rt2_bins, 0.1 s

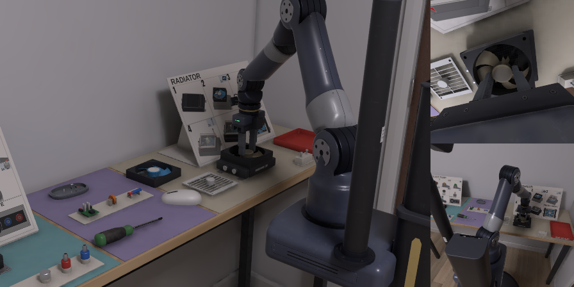R 461 -205 67, -1 0 -100, -6 -100 0, 42. Base. Camera -452 1210 692, 56 -76 -34, -80 -60 3

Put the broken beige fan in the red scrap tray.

0 127 128 128 128 128 128 250 128 128 128
